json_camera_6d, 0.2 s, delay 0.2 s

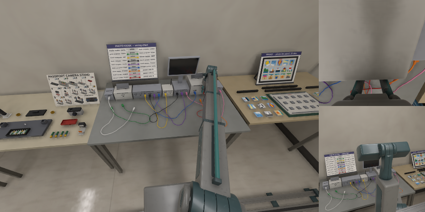R 414 -138 1160, 0 65 76, 100 -7 6, 11. Base. Camera 1659, 0 -68 -73
{"arm": {"position": [0.414, -0.138, 1.160], "rotation": [-0.092, -0.753, 0.651, 0.996, -0.070, 0.060], "gripper": 0.011}, "base": [0.000, 0.000, 0.000]}

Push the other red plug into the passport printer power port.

{"arm": {"position": [0.414, -0.138, 1.160], "rotation": [-0.092, -0.753, 0.651, 0.996, -0.070, 0.060], "gripper": 0.021}, "base": [0.000, 0.000, 0.000]}
